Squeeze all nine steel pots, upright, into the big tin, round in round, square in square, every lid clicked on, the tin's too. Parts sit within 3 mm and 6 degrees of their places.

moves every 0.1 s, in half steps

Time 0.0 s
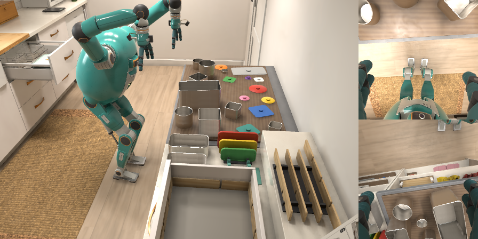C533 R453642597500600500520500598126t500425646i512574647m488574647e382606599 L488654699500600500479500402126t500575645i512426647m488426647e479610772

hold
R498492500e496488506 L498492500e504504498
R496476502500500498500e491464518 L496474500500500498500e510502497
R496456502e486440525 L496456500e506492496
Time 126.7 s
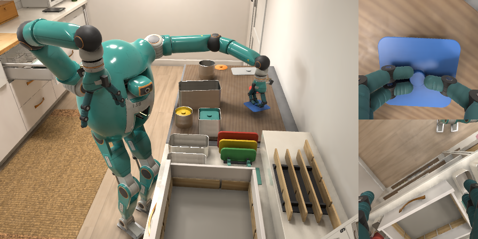C533 R437623451500600500558500582126t500425646i512574647m488574647e376575494 L592700585500600500542500409013t500516629i512486631m488486631e542636640

L430462458500466500500e497468512
L430460458500464502500e498468506
L428458458500464502500
L428462460500464502500
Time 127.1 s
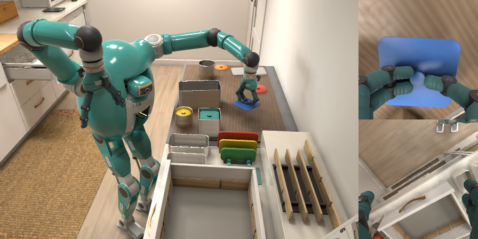C533 R437623451500600500558500582126t500425646i512574647m488574647e376576494 L577691576500600500565500424013t500516629i512486631m488486631e542630642

L430458458498466500500
L430462456500466502500
L428464456500464502500
L428466456500464500500
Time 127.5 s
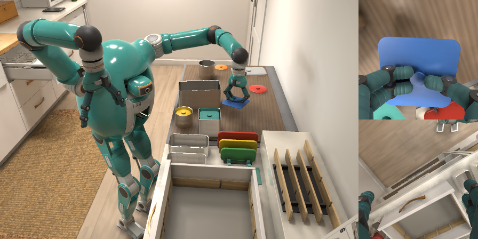C533 R437623451500600500558500582126t500425646i512574647m488574647e376575494 L561683566500600500582500443013t500516629i512486631m488486631e541625639

L428470458500464500500
L426474456500462502500
L426476456500462502500
L426478456500464502500e494476462
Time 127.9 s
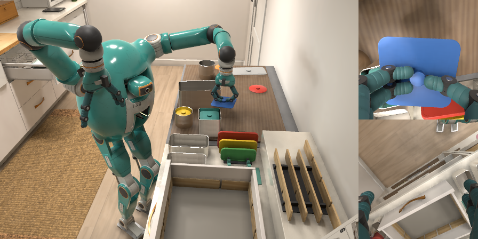C533 R437623451500600500558500582126t500425646i512574647m488574647e376575494 L545677557500600500595500468013t500516629i512486631m488486631e541622632

L426476456498464500500e494478460
L430476460498466500500e494484460
L444482467500472502500e494488464
L459486476500478502500
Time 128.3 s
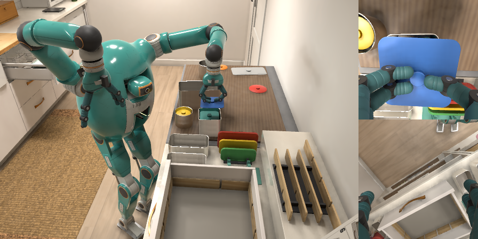C533 R436623451500600500558500582126t500425646i512574647m488574647e376576494 L531673549500600500600500491013t500516629i512486631m488486631e540617624

L479494487500488500500
L494498496500496500500
hold
hold
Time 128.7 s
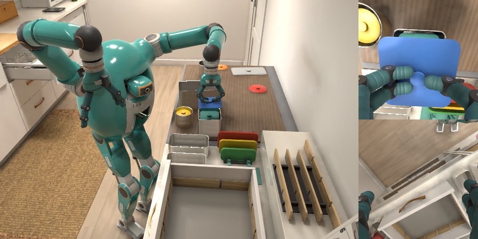C533 R437623451500600500558500582126t500425646i512574647m488574647e376576494 L529672548500600500600500495013t500516629i512486631m488486631e539617622

L500516506
L501534510
L501550512t500486492i500515491m500514491
L499556510
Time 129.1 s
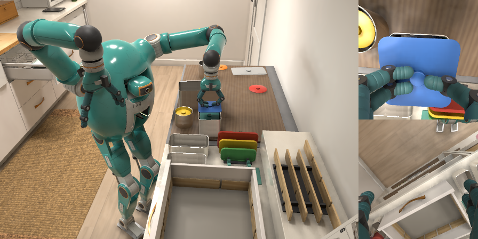C533 R437623451500600500558500582126t500425646i512574647m488574647e376576494 L530680549500600500600500495013t500516629i512486631m488486631e540620623

L500548508
L500532502
L500522500
L500516500
